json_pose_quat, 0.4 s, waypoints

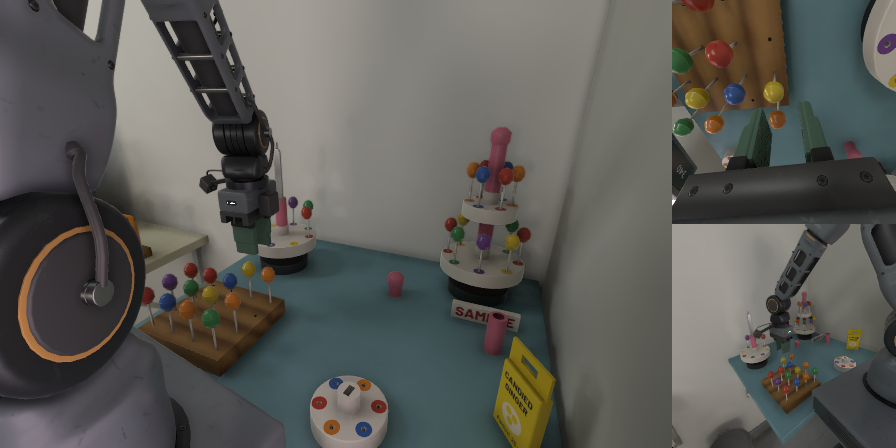R 405 165 138, 0 0 -100, 98 22 0, 31. Base. Camera 20 -264 385, 78 52 -36, 55 -84 -1
{"arm": {"position": [0.405, 0.165, 0.138], "rotation": [0.003, 0.624, 0.782, -0.001], "gripper": 0.031}, "base": [0.000, 0.000, 0.000]}

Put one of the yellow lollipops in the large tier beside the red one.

{"arm": {"position": [0.394, 0.166, 0.112], "rotation": [-0.001, 0.645, 0.764, 0.000]}}
